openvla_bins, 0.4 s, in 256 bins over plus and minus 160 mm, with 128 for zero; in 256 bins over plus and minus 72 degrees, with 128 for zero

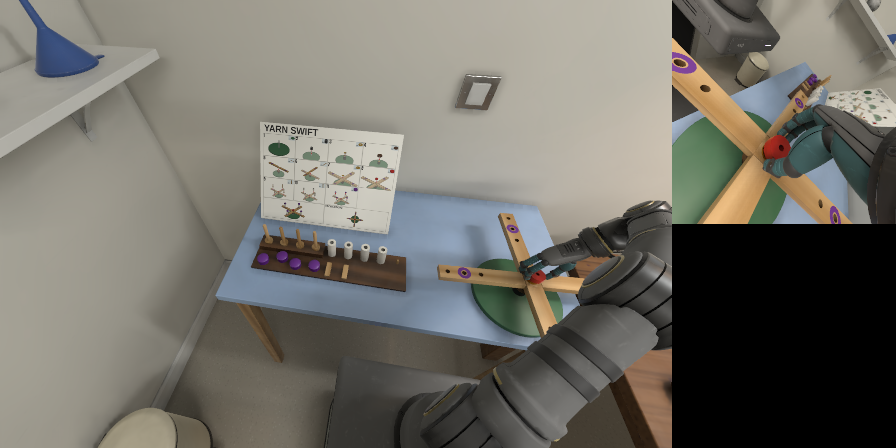R 477 121 641, -1 65 76, -100 -6 4, 35, tips 13 15 105, 18 64 105, 4 63 105. Base. Camera 682, 0 -65 -76

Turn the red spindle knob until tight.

128 128 128 128 129 130 42 129 143 123 127 118 126 128 122 126 128 128 128
